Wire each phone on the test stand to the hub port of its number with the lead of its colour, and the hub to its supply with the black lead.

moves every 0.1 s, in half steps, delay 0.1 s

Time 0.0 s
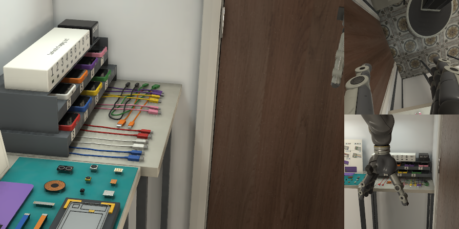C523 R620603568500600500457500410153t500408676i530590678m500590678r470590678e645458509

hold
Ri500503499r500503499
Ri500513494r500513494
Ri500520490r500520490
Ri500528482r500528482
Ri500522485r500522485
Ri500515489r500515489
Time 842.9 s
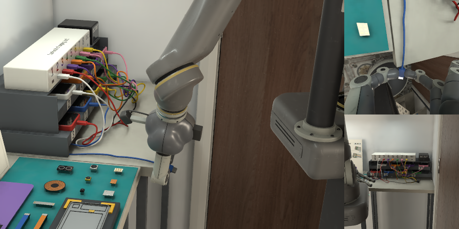C523 R506644510497591541523461589009t500482658i530620661m500515659r470620661e561500505

Rt500514491i500491507m500478487r500491507
Ri500494505m500482491r500492506
Rt500514491i500497502r500492505
Rm500483492r500494504
Ri500498501r500495503
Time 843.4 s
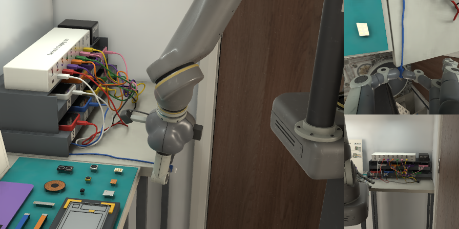C523 R506644510497591541523461589005t500483658i530609670m500512657r470607670e562500505

R500498500496500498500t500514490i500497502r500494503
R500490500491500494500
R498486504486500490500i500496502m500483492r500496502
R495482508480500487500t500515489i500499501r500495502
R494482509476500484500
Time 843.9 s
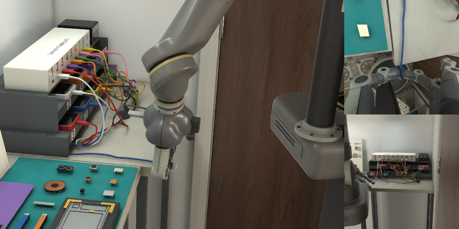C523 R506641510503595531521469593005t500483659i530605672m500511657r470601674e562499511

R493484511475500483500i500498501m500484492r500495502
R493488511478500483500i500502499r500496502
R495490510480502487500
R495492508485502491500
hold
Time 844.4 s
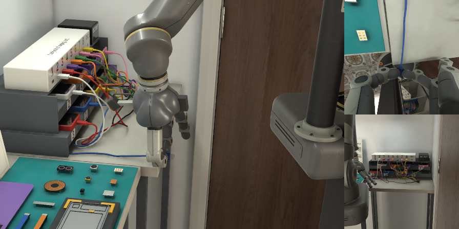C523 R505638513516598513518484597005t500483659i530605672m500511657r470595676e560499521

hold
Rt500515488m500485493
hold
hold
R495500508496500498500
R487500517493500497500
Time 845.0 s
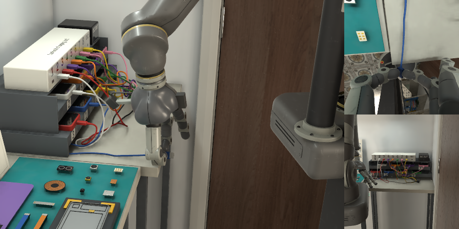C523 R504638513517598512518485597005t500483659i530606672m500511657r470594677e560500522

R481500526491502496500
R478500528490502495500t500516487m500485494
R478504528491502496500
R476506529492502498500
R477504527494500499500
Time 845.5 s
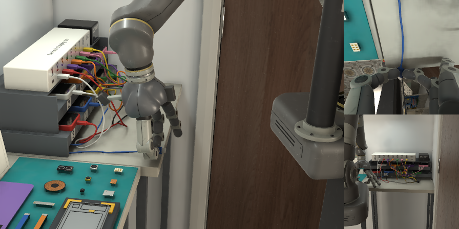C523 R499638520521598504519492598005t500483659i530606671m500511658r470594677e555503529

R481506522497500499500
R487510513
R493514507
R498510504498500501500m500486495
hold
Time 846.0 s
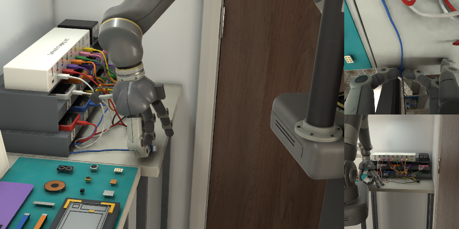C523 R495640524521598502519494598005t500483659i530609670m500512658r470594677e552505530

R501504502497500499500
hold
hold
Rt500512491i500502499m500489497
Rt500504497i500499500m500496499
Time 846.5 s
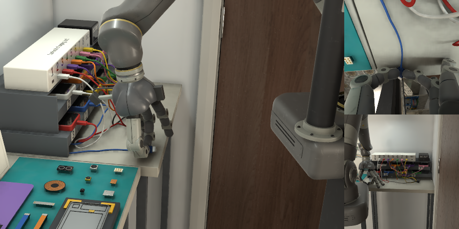C523 R495640524521598503520493598005t500483659i530609670m500512658r470594677e552505530

Rt500499500i500499500m500501500
Rt500498500i500498501m500502500
Rt500496500m500504500
Rt500495500i500499501m500504500
Rt500495500i500503498m500506501r500515492
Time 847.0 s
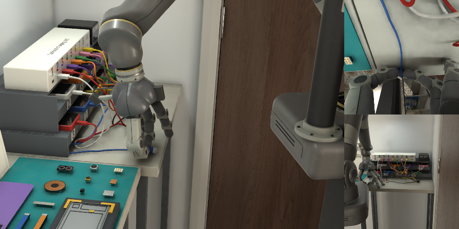C523 R495640524521598502520494598012t500480659i530610669m500515658r470594677e552505530

Rt500497499i500507495r500517491
Rt500499499i500509494m500503501r500517490
Ri500509493m500502501r500516489
Ri500510491m500501501r500514489
Ri500506495
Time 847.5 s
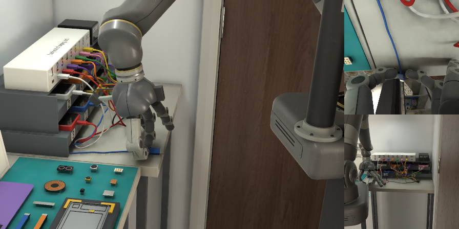C523 R495641524521598501519494598019t500477658i530621661m500519659r470619662e552506531

Rr500506495
Ri500503497
R498498501i500501499
R492500503
R488502503
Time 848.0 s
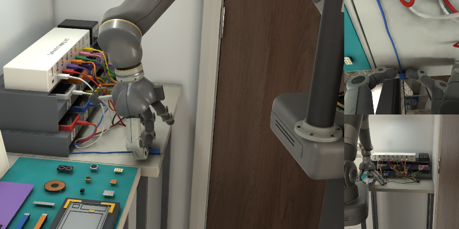C523 R494641524521598501519495598019t500477658i530625657m500520660r470625657e551506531

R491504501
hold
hold
hold
hold
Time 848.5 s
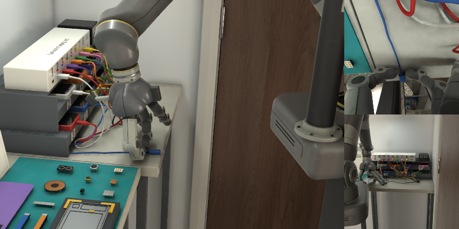C523 R493641524521598501519495598019t500477658i530625657m500520660r470625657e550507531

R504498500500494500500
R509498499500490500500
R513498499500490500500
R513500499500492500500
R512500500500494500500
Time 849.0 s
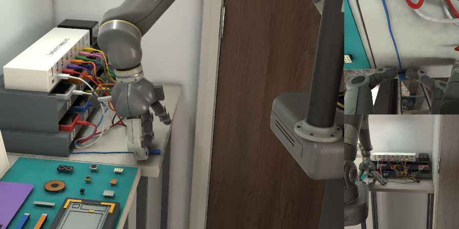C523 R495641524521598503512495599019t500477658i530625657m500520660r470625657e552505531

R507500500500496500500
hold
hold
hold
R500502500500498500500t500505500m500496500
R500504500500496500500
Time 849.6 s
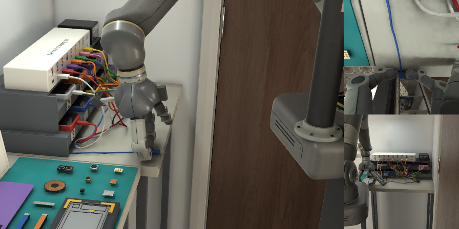C523 R496641524521598503510495599018t500478658i530625657m500519660r470625657e552505531

Rt500505500m500495500
Rt500504500m500495500
Rt500500501m500500501
Rt500501499i500498502m500496498r500499501
Ri500496503m500496497r500497502
Rt500503498m500494497r500497503
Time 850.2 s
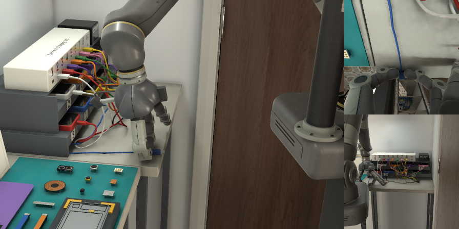C523 R496641524521598503509495599010t500482658i530623658m500515660r470623658e552505531

R500496500i500497503m500495498r500497503
R500488500i500494504r500494505
R500486500502500499500i500493506r500496503
R502486499504498500500t500504498i500493505m500495498r500497503
R502480499504496500500i500492505m500494497r500499500
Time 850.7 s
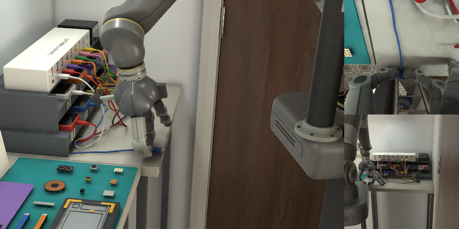C523 R496639524521598505508493599009t500482658i530615665m500514660r470615666e553504530

R506470501504490500500t500505498i500495503m500493497
R508458502506482499500t500505497i500493504m500492496r500498502
R512452500507476500500t500506497i500494504m500491496r500492505
R509470499504484500500t500507497i500494504
R506490501t500507496m500490495r500495503
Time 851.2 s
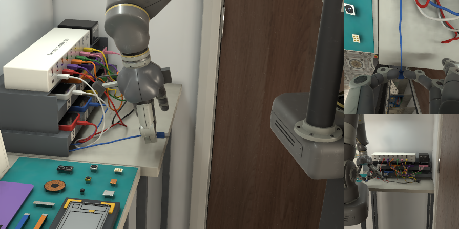C523 R498629524520597513494489599009t500482658i530605671m500514660r470609669e560499527

R498500501502500499500t500508496m500489494r500495503
Rm500487493r500496502
Rt500509495i500499500r500495502
Rm500486493
R501498502500498500500t500510494i500498501m500485492r500498501
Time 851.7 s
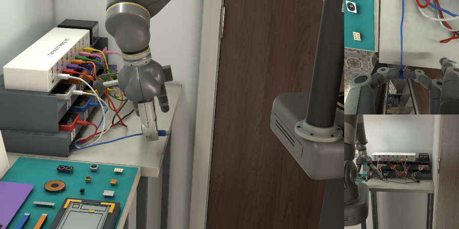C523 R498629524520597513494488599008t500482658i530602672m500514660r470602672e560500527

R503482501503488498500
R504464500510476496500t500511494m500484491r500499501
R505450497515464498500i500499501m500483490r500499501
R505440497516452499500t500511493
R503436501514436503500t500512493m500482489
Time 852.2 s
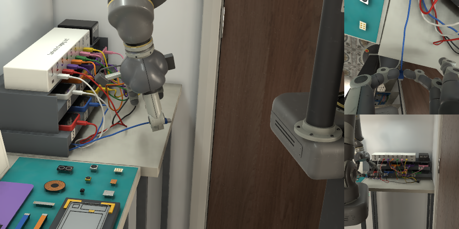C523 R499619524516595527467479592008t500483658i530601673m500514660r470601673e567496523

R498438504511424507500m500481489
R489446505505416511500t500513492i500499500m500480488r500499500
R483454506500412512500r500499501
R479464508498416508500t500514491i500498500m500479487r500498501
R476470508496420505500
